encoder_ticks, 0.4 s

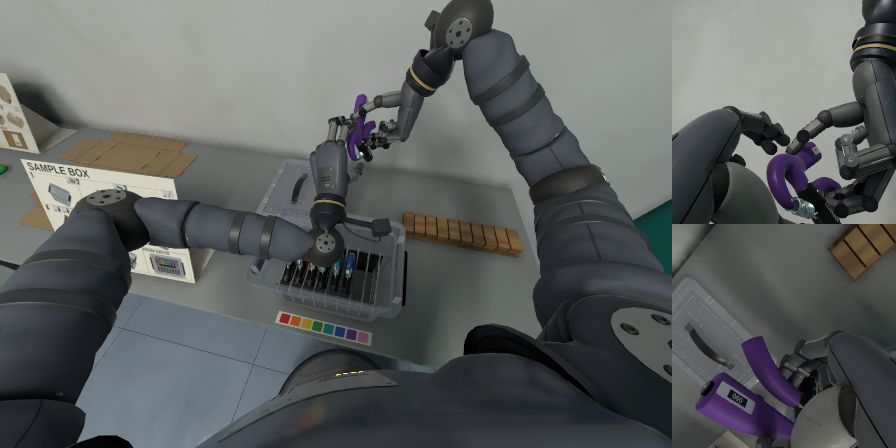R joints 69 48 -40 104 85 -100 156, 554 -186 348, 35 81 -47, -4 -49 -87, 52, tips 15 13 124, 24 79 125, 7 80 125, -10 42 56, -22 41 51. L joints 80 8 -106 112 -38 -90 129, 506 -150 341, 77 -60 -22, -42 -21 -88, 75, tips 15 -2 124, 24 -92 125, 6 -92 125, -10 -40 66, -21 -39 60. Torso joints 679. Base. Camera 122 -18 621, 57 -14 -81, -24 -97 0
2831,2590,1595,3233,3020,905,3825,52,15,13,124,24,79,125,7,80,125,-10,42,56,-22,41,51,2953,2136,843,3325,1618,1022,3513,75,15,-2,124,24,-92,125,6,-92,125,-10,-40,66,-21,-39,60,679,0,0,2048

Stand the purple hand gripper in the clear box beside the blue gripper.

2831,2590,1595,3233,3021,905,3825,37,16,32,121,23,70,124,6,68,123,-10,42,56,-21,41,52,2953,2136,844,3326,1618,1023,3513,55,15,-14,124,24,-80,125,6,-80,125,-10,-41,66,-21,-39,60,679,0,0,2048
